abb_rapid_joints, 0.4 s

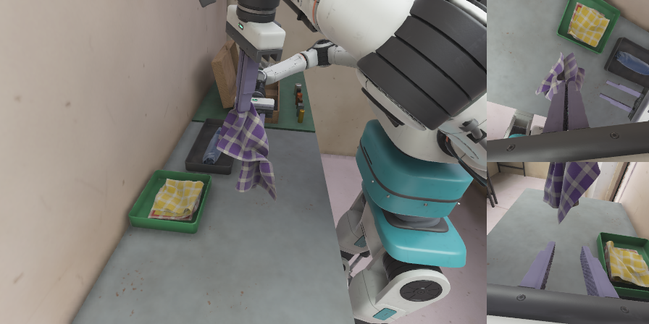R joints 73 60 -89 97 145 -51 -85, 453 -104 174, -1 89 -45, 100 1 0, 44. L joints 123 30 -92 89 -62 95 94, 460 98 393, 10 -14 -99, 52 -83 17, 3. Torso joints 388. Base. Camera 408 623 624, 7 -81 -58, -99 -12 4
T_ROB_R: MoveAbsJ [72.9,60.1,-89.5,97.3,145.4,-50.6,-85.0], vmax, fine, tool0;
T_ROB_R: g_MoveTo 44.1;
T_ROB_L: MoveAbsJ [123.1,30.2,-92.4,89.0,-62.4,94.5,93.9], vmax, fine, tool0;
T_ROB_L: g_MoveTo 2.8;
Set_torso [388.1];
Set_base [0.0,0.0,0.0];

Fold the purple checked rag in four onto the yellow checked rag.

T_ROB_R: MoveAbsJ [69.5,56.9,-87.8,98.5,146.8,-46.0,-85.9], vmax, fine, tool0;
T_ROB_R: g_MoveTo 41.0;
T_ROB_L: MoveAbsJ [121.1,27.5,-91.2,83.9,-62.2,97.1,77.2], vmax, fine, tool0;
T_ROB_L: g_MoveTo 4.4;
Set_base [-0.2,0.0,0.0];
